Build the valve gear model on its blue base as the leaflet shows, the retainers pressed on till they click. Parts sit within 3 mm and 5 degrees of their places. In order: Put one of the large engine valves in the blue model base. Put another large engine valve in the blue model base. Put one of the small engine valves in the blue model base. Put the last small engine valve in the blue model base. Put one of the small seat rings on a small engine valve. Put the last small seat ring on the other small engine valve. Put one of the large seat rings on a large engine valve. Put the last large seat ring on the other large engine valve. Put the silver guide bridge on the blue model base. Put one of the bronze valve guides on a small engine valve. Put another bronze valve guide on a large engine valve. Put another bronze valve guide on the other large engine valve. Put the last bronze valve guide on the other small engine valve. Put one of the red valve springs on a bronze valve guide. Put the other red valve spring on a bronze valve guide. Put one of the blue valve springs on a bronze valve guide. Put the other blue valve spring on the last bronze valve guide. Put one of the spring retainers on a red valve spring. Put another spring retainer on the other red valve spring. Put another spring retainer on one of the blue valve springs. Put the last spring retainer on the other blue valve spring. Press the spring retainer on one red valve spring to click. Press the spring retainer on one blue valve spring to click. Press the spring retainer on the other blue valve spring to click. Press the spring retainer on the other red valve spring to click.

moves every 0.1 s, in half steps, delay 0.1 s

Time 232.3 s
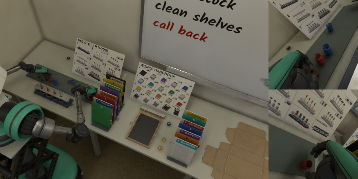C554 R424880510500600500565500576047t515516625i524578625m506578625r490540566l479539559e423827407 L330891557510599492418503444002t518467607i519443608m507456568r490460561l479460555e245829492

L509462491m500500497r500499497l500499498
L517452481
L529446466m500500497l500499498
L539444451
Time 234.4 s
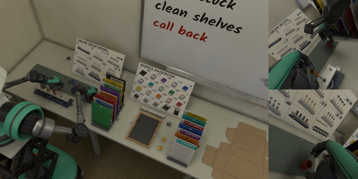C554 R424880510500600500565500576047t515516625i524578625m506578625r490540566l479539559e423827407 L370861510511599493418505443002t518467607i518443608m507455563r490458556l478458551e263838488

L502504499499502498500
L500508500
L500510500
L500512500
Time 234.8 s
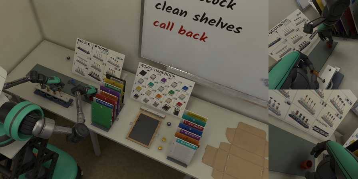C554 R424880510500600500565500576047t515516625i524578625m506578625r490540566l479539559e423827407 L370862509512599492418505444002t518467607i518443608m507455563r490458556l478458551e263838487

L499510498
L499508498
hold
hold
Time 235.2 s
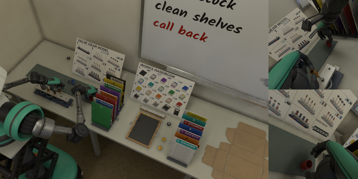C554 R424880510500600500565500576047t515516625i524578625m506578625r490540566l479539559e423827407 L370865509512599492418505444002t518467607i518443608m507455563r490458556l478458551e263838487

L500500500
L500510500
L498522501
L498536501
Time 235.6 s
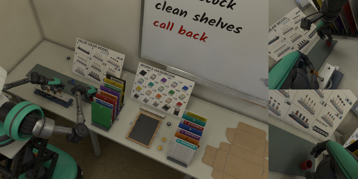C554 R424880510500600500565500576047t515516625i524578625m506578625r490540566l479539559e423827407 L370867509512599492418505444002t518467607i518443608m507455563r490458556l478458551e262838486

L498544501499498503500
L500542500
L500536500
L500530500
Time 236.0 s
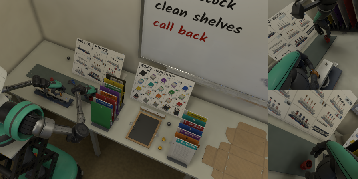C554 R424880510500600500565500576047t515516625i524578625m506578625r490540566l479539559e423827407 L370875509511599492418504443002t518467607i518443608m507455563r490458556l478458551e262840484

L500524500
L498518501
L500512500
L500506500
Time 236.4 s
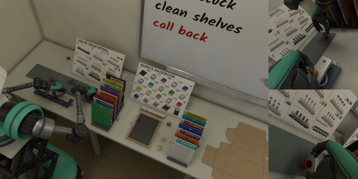C554 R424880510500600500565500576047t515516625i524578625m506578625r490540566l479539559e423827407 L370880510511599492418504443002t518467607i518443608m507455563r490458556l478458551e262840483

hold
hold
R502510499t500505500i500495500m500495500 Lt500498499i501503499
R503522501 L500498500t499500500i500501500
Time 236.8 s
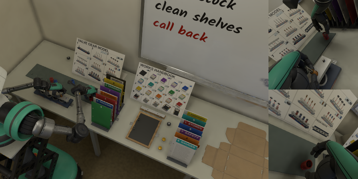C554 R425880510500600500565500576047t515516625i524578625m506578625r490540566l479539559e423827407 L370881510511599492418504443002t518467607i518443608m507455563r490458556l478458551e262841482

R501526502t500505500i500495500m500495500 Lt500501500i500499500
R500524500t500504500i500495500m500495500 L500498500t500502500i499498499
R500516500t500504500i500495500m500495500 L497488504t501503501i500498500
R500508500502500499500t500504500i500495500m500495500 L495476507t500504501i499497500
